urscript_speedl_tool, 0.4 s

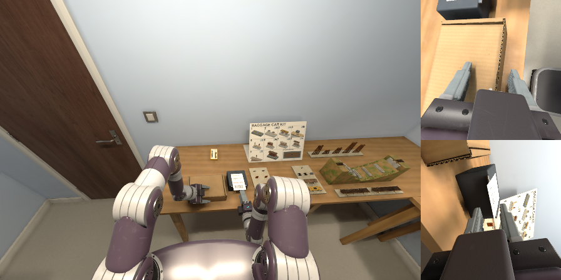R 185 835 409, -8 17 98, -1 -98 17, 32. L -19 832 409, 60 74 31, 5 35 -94, 66. Base. Camera 915, 0 69 72, 100 0 0

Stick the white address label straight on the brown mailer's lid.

speedl(in_tool([0.000, 0.000, 0.015, 0.00, 0.00, 0.00]), a=5) # right
rq_move(168) # right
speedl(in_tool([0.033, -0.144, -0.039, -0.32, 0.02, -0.24]), a=5) # left
rq_move(75) # left
set_base([0.000, 0.000, 0.000])
